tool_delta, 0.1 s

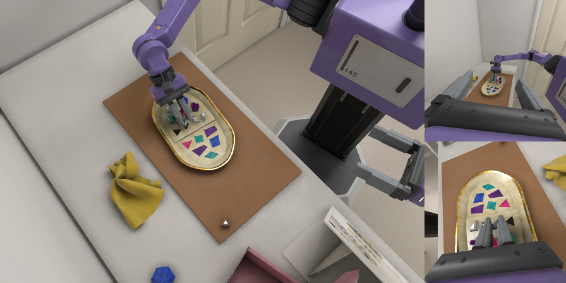R -70 873 482, 39 77 -51, -83 6 -55, 15. L 302 592 259, -84 7 54, 54 18 82, 94. Camera 928, 1 91 42, 100 -1 0

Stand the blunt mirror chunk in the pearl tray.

R492501509500500500493 L500500500
